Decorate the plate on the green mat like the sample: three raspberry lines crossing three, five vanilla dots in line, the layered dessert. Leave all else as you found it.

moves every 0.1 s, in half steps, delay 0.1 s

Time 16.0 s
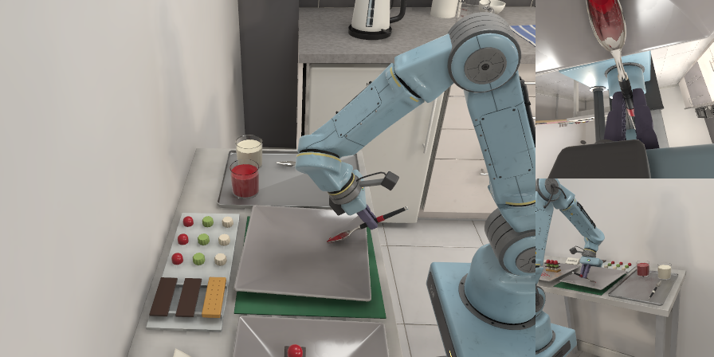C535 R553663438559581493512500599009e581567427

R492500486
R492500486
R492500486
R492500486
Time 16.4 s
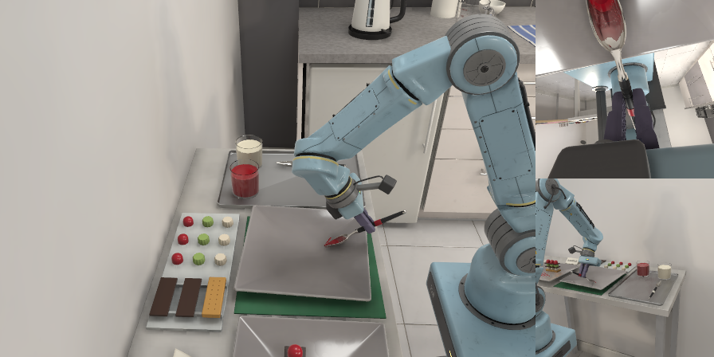C535 R551663435559581493512500599009e580567427

R492502486
R492502488
R492500488
R492500486
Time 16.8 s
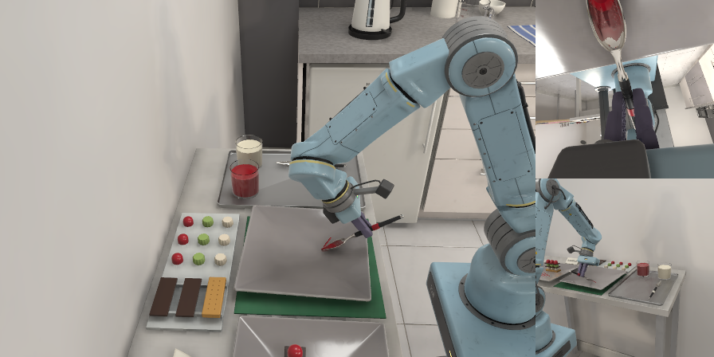C535 R550663433559581493512500599009e579568426

R492500486
R492500486
R492500488
R492500486
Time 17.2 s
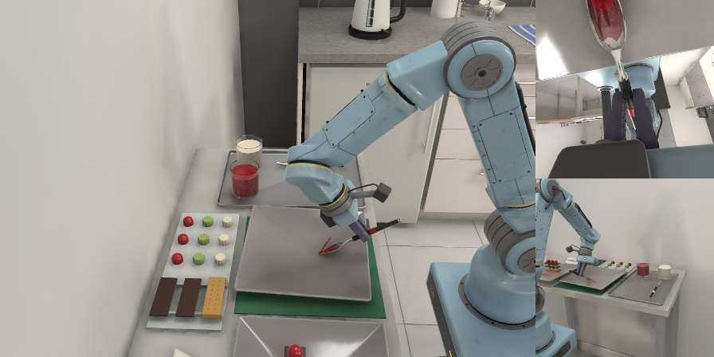C535 R548663430559581493512500599009e577568425

R492500486
R492500486
R492500488
R492500488
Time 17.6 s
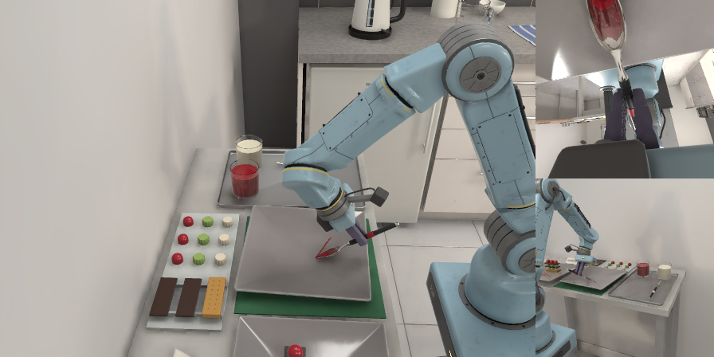C535 R546663427559581493512500599009e576569424

R492500486
R492500486
R492498486
R494498487
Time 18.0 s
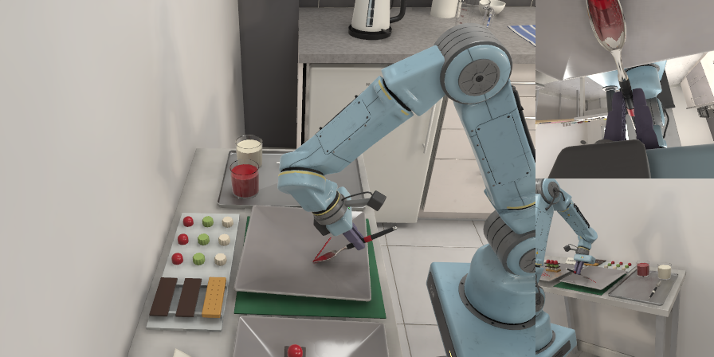C535 R544663424559581493512500599009e575569423

R494498487
R494494492
R497488497
hold
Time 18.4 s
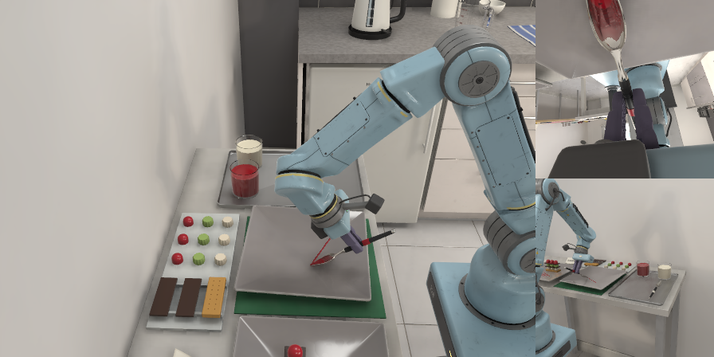C535 R543662421559581493512500599009e575569422

R500498500
hold
hold
R507494492499502494500
